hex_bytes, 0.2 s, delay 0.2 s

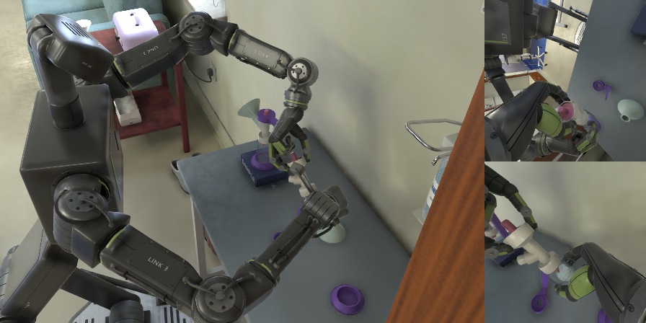R 187 921 840, -28 86 44, 83 -2 56, 44, tips 15 17 124, 23 76 125, 6 76 125, -10 42 56, -22 42 51. L 137 834 908, 43 75 -50, 90 -37 22, 38, tips 17 -20 124, 24 -73 125, 7 -72 124, -10 -43 56, -22 -42 51. Base. Camera 1095, 0 68 74, 100 0 0

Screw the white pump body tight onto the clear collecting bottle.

7FE8007FA7F87FB7F7B2280080080080080080080080080080080080080080080080A80B7D67FD80080F8E280088480F8077AA8077FF7AB808800800800800800800800800800
